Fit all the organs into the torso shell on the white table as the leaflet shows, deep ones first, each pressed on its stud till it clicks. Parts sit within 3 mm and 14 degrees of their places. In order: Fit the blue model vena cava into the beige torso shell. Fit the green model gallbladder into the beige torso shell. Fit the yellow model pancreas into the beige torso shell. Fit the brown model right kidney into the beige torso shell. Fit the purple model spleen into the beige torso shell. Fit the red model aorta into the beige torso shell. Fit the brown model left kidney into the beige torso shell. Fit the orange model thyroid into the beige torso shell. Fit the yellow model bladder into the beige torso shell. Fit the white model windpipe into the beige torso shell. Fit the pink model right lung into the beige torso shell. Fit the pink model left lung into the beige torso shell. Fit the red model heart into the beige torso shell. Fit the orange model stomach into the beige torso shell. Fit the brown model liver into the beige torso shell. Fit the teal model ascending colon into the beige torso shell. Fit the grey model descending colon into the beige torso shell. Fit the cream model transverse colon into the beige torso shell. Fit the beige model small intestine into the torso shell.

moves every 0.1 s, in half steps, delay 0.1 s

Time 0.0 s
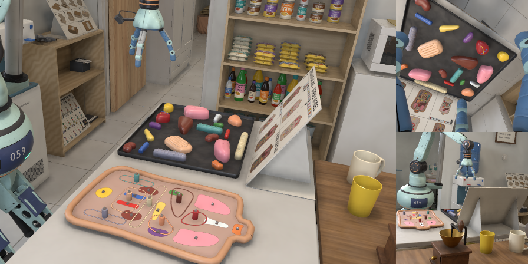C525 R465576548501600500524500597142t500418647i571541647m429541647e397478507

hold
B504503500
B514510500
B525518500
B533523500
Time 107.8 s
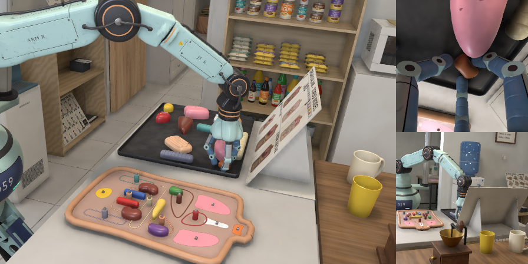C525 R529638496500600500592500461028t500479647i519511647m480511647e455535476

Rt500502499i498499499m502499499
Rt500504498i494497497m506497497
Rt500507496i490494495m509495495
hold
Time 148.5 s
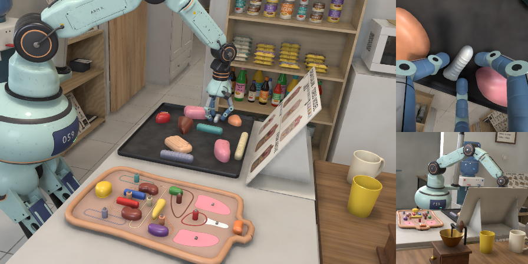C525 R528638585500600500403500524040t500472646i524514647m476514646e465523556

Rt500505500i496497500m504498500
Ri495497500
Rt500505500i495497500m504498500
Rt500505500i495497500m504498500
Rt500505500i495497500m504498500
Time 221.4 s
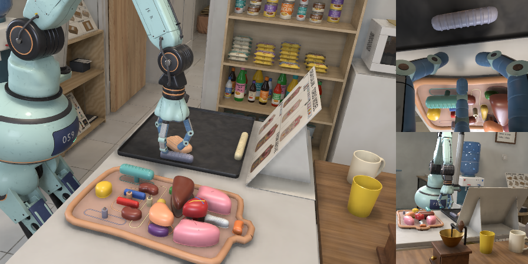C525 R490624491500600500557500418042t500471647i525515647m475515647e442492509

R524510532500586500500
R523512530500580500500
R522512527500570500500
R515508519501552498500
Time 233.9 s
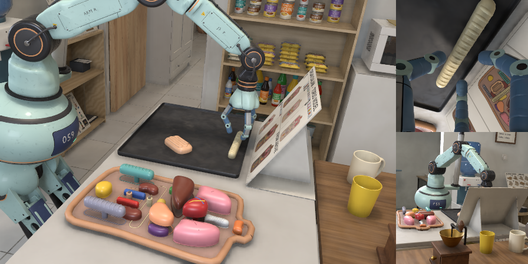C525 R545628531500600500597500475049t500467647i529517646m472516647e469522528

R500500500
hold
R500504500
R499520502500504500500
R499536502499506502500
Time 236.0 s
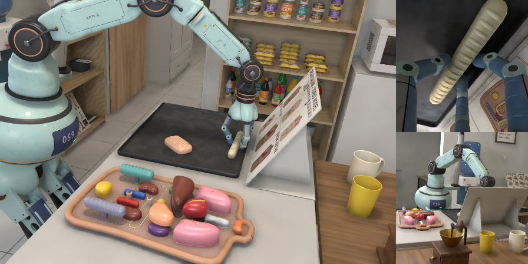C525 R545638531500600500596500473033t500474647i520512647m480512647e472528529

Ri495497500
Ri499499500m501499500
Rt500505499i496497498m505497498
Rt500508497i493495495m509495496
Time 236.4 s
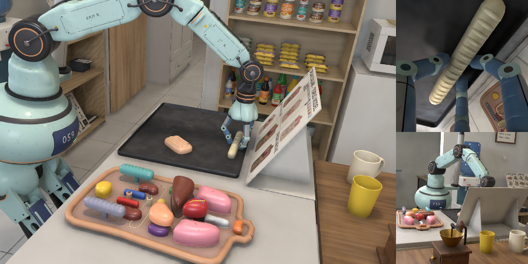C525 R545638531500600500596500473031t500473647i517511647m480512647e472528529

hold
Ri493495496m507495497
Rt500507498i495495498m504496499
hold
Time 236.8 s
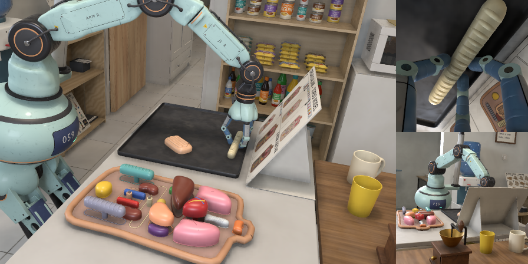C525 R545638531500600500596500473024t500474646i513510645m486510645e472528529

R500498500i497495498
R498484499
R496470494i497494498m502495498
R485452477
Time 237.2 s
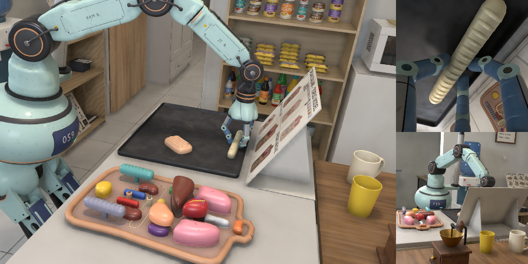C525 R545637531500600500596500473023t500474646i513510645m486510645e472527529

R469438455
R452428431
R439430408500502500500
R432454396
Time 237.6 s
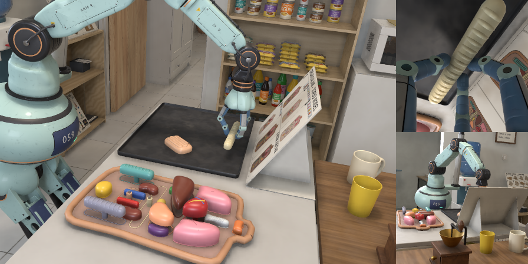C525 R539624522500600500596500473023t500474647i513510645m486510645e465515524

R428484391i498494498m502495498
R426500390
R423500386499502502500
R426500390i496496497m504497498
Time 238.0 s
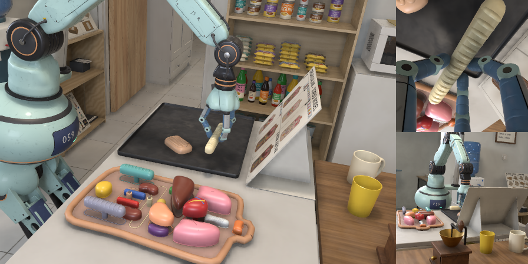C525 R521618495501600500596499472023t500474647i513509645m486509645e453502510

R426500390
R426500390499502502500
R426500390
R426502390
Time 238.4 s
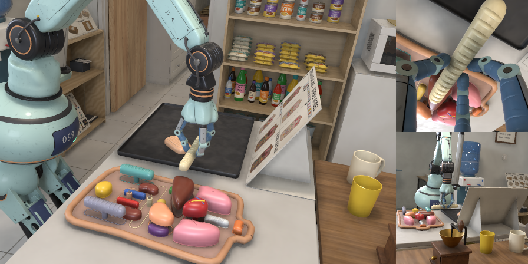C525 R506618473501600500596499471023t500474647i512510645m487510645e447499502

R428504391500502500500
R432510400
R439516413
R458514438
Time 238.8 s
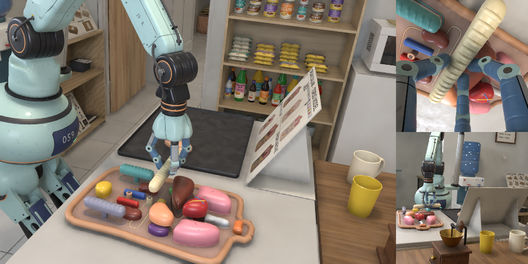C525 R490620450501600501595499470022t500474647i512510645m487510645e441499491

R475510460
R488504480
hold
hold
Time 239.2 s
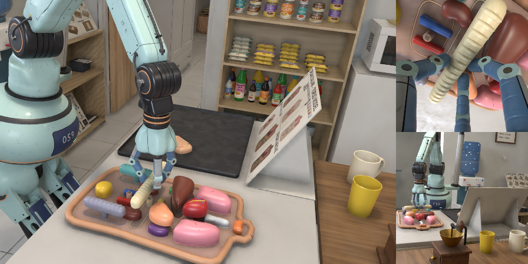C525 R483622440500600500595500470022t500474647i512510645m487510645e439500486

hold
hold
R498510499500502500500
R498518499500504500500
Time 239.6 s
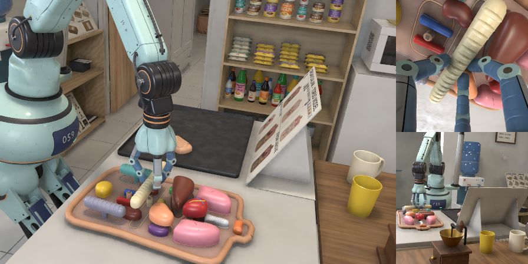C525 R483622440500600500595500470022t500474647i512510645m487510645e440500486

R498526499
R500530500
R500526500
R500518500
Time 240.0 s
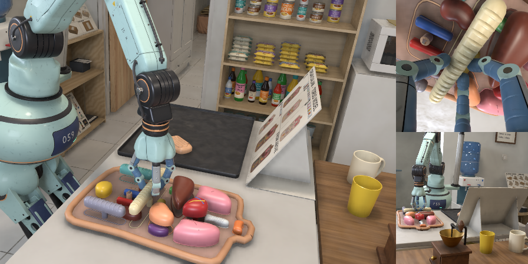C525 R483628440500600500595500468022t500474647i512510644m487510645e442504484

R500512500
R500510500
R500508500
R500506500
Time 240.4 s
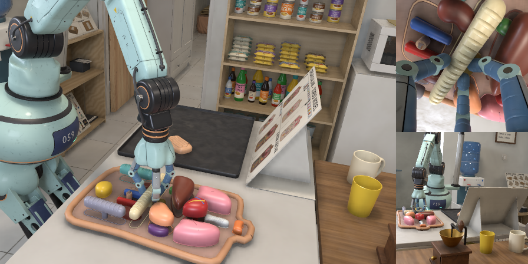C525 R483631440500600500595500468022t500474646i512510645m487510645e442505483

R500506500
hold
hold
R497504501t500503499i498498499m501498499
R496502500t500501500i500500501m500500501
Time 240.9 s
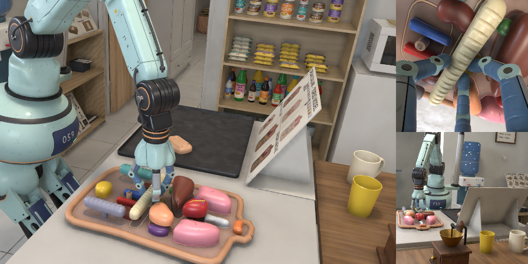C525 R483631440500600500595500468022t500475646i512510644m487510644e443505483

R498490499t500498500i501500500m499500500
R502474501
R503454508500496500500i501499499
R504448522500492500500t500495500i509504501m491504501
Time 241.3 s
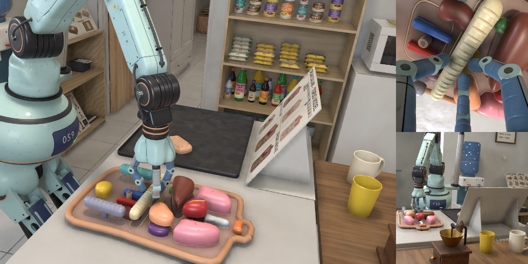C525 R483627440500600500595500469024t500473646i513511645m487511645e442504484

R509466552500484500500t500484500i521510502m479510502
R514488582500476500500t500473500i530515502m470515502
R518498606500468500500t500480500i525512501m476512501
R519500620502462501500m485508500
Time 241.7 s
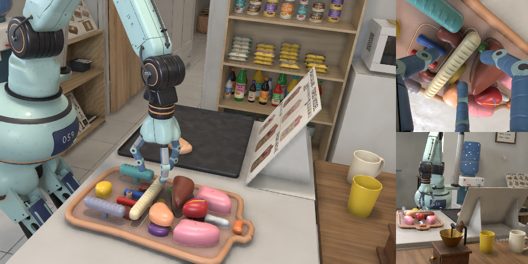C525 R486621454501600500599499483071t500452647i535521647m464522647e440497492

R519500625502460501500
R520500627500460500500
R521498630500458500500
R519500629502458501500
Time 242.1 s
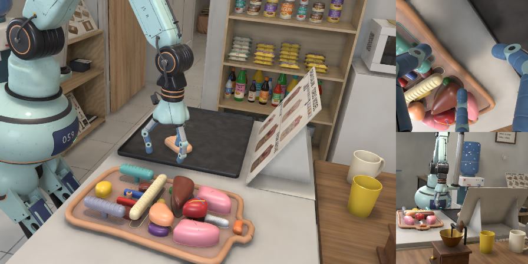C525 R490621482500600499599500514089t500447647i545526647m455527647e441492505

R521506630502460501500
R520510627502460501500
R518520617503462499500
R518528601503468499500
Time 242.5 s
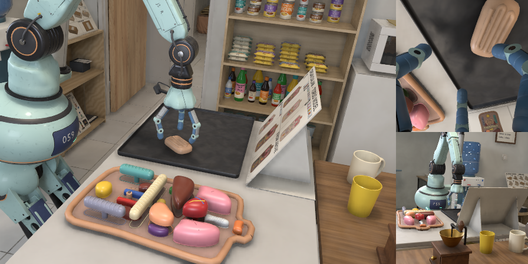C525 R495623510500600499590501544089t500447647i546526647m454527647e443490517

R514526574502476501500
R509518548503486499500
R504510522503494499500
R502504505
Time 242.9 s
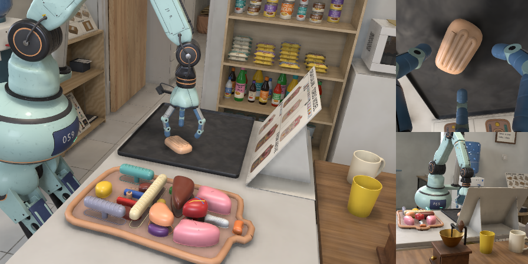C525 R497628525500600500582500557089t500447647i546526647m454527647e447493524

hold
hold
R496520498500496500500
R495538497500492500500
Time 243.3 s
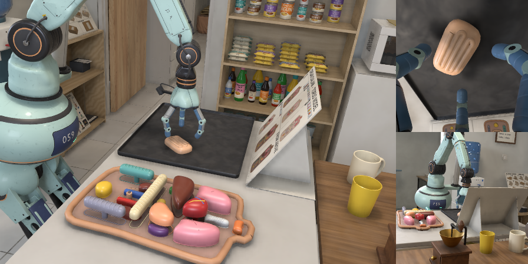C525 R497628525500600500582500558089t500447647i546526647m454527647e448494525

R497542496500494500500
R499536497
R500526500
R500518500
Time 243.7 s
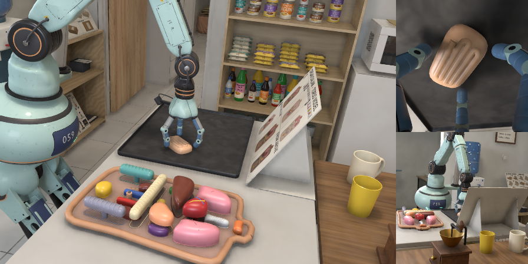C525 R497637524500600500580500560089t500447647i546526647m454527647e453499524

R500510500
hold
hold
Rt500505500i496498500m504497500
hold
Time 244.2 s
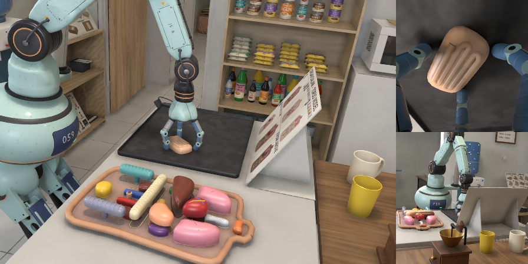C525 R497638524500600500580500560089t500447647i545526647m454527647e454500524

Rt500505500i496498500
Rt500505500i496498500m504497500
Rt500505500i496497500m504498500
Rt500505500i496497500m500500499
Rt500501500i498499500m502499500
Rt500505499i494497499m507496499
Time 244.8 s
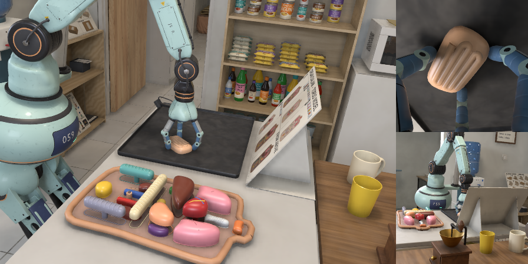C525 R497638524500600500580500560077t500454647i540523647m458524647e454500524

Rt500507499i491495499m511493499
Rm509494499
Rt500508499i492494499m507494499
R499496497i493493499
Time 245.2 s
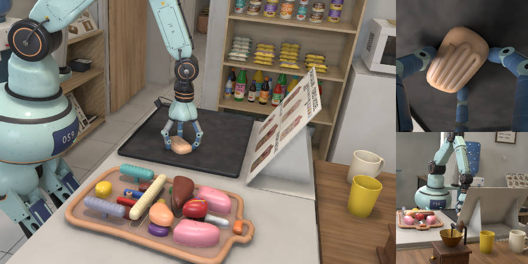C525 R497638524500600500580500560073t500454647i538523647m462523647e454500524

R495484484500504500500i494493499
R488470467500512500500
R479452440500522500500
R474440415500528500500
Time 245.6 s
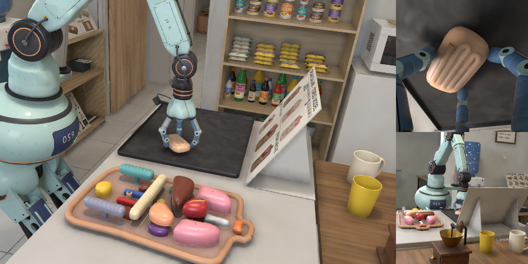C525 R495634519500600500583500555073t500454647i538523647m462523647e452498522

R468438396500534500500i494493499m505494499
R464442387499538502500
R463466384499540502500
R462490382499540502500i495492499m505493499
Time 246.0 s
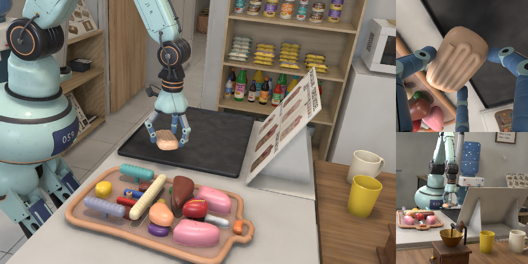C525 R487621496501600500595499531073t500454647i537523647m462523647e440489514

R462500382499540502500
R463500380497540501500
R464504382497538501500
R462508386499538502500
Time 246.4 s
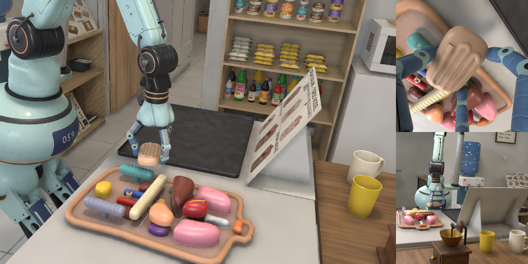C525 R478621467500600501600500498073t500454647i538522647m462522647e436490500

R466512391500536500500i496493499m503494499
R471514407498532499500
R478512433497524501500
R486510457497514501500
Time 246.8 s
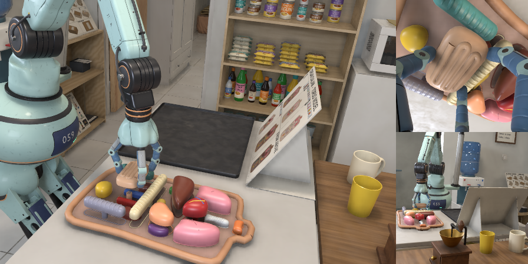C525 R471624446500600501597500474073t500453647i538522647m462522647e435495489

R495506479497506501500
hold
hold
hold
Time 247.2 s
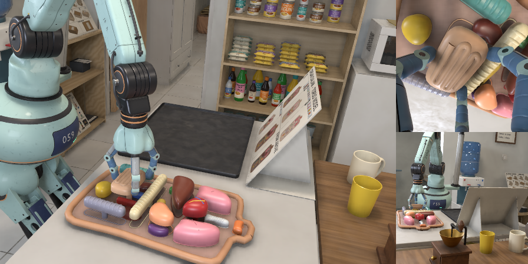C525 R470624443500600500596500471073t500453647i538522647m462522647e435496487

R500508500
R502516501
R502520501
R502518501
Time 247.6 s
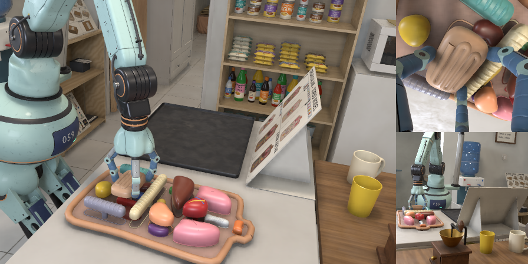C525 R471627444500600500596500471073t500453647i538522647m462522647e436497486

R500516500
R500516500
R500512500
R500510500
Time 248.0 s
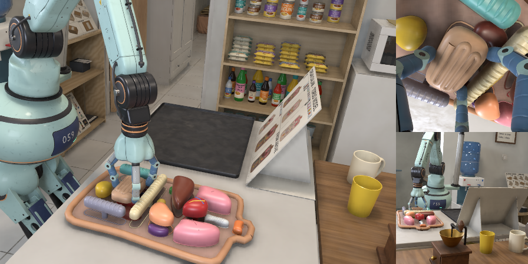C525 R471630444500600500596500471073t500453647i538522647m462521647e437499485

R500510500
R500512500
hold
R500510500502500501500
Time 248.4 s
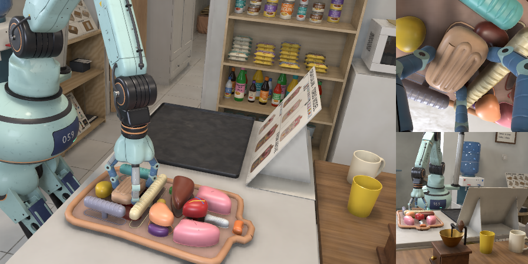C525 R471631444500600499596499471073t500453647i538522647m462521646e438500485

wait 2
Rt500505500i498496500m501498500
R497508501t500500501i499500500m499500500
R500496500t500498500i502501500m498501500
R500478500t500497500i503501500m497501500
R496454503
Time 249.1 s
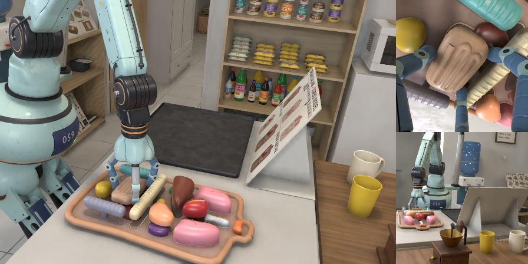C525 R471631444500600500596500471076t500452647i539524647m461522647e437499485

R487436511i503501500m498501500
R473428527t500501500
R462422539m499501500
R453418548m499501500
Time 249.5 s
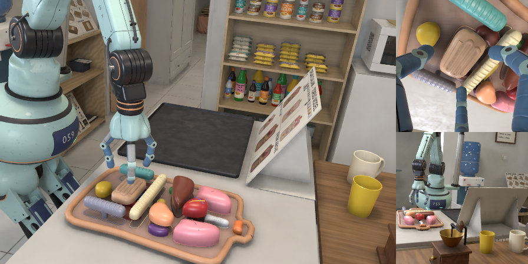C525 R467616448500600500596500471080t500451647i542524647m459523646e431491491

R450424549
R460448538
R476476526
R490494511
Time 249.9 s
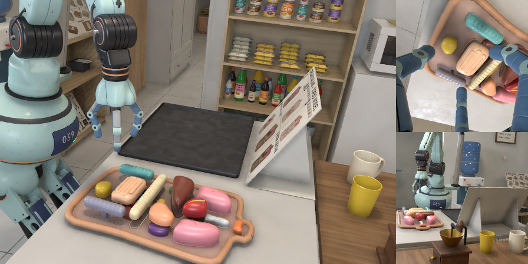C525 R457603457501600499596499471081t500451647i542524647m458524646e419480504

hold
R500500500
hold
hold
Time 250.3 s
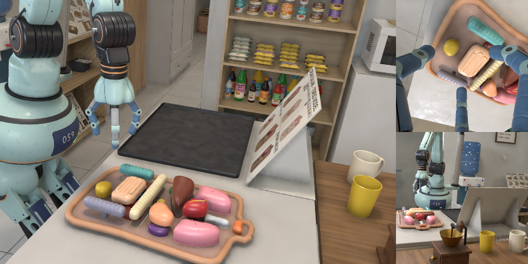C525 R457602458500600500596500471081t500451647i542524647m458524646e418479506

R500500500
hold
hold
hold
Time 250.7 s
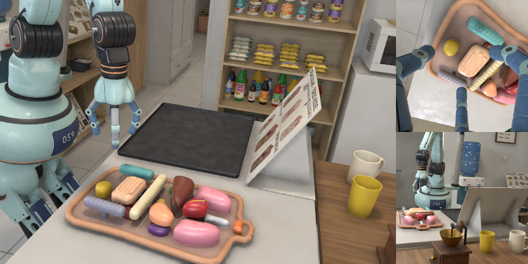C525 R457602458500600500596500471081t500451647i542524647m458524646e418479506

hold
hold
hold
hold
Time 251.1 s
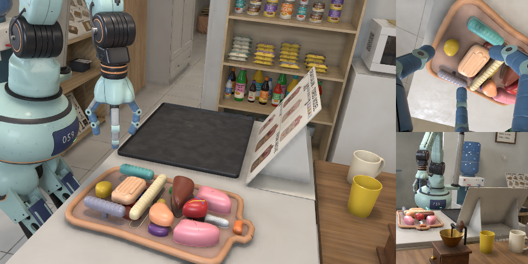C525 R457602458500600500596500471081t500451647i542524647m458524646e418479506

done
